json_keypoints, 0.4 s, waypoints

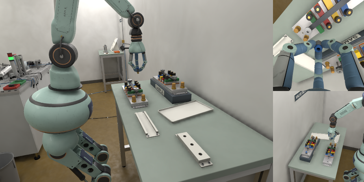R 345 -15 186, 0 -2 -100, 93 38 -1, 14, tips 0 -15 146, 13 8 146, -13 7 146. Base. Camera 125 -886 390, 22 91 -35, 97 -25 -4
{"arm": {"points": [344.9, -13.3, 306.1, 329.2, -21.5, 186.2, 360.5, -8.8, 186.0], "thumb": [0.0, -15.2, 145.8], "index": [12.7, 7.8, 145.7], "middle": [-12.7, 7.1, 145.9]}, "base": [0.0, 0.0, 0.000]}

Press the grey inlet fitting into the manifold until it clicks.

{"arm": {"points": [329.6, 129.8, 261.8, 322.1, 123.9, 141.8, 337.9, 136.3, 141.9], "thumb": [0.0, 0.1, 137.9], "index": [-6.3, -3.3, 133.1], "middle": [6.3, -4.7, 133.9]}, "base": [0.0, -0.1, 0.000]}
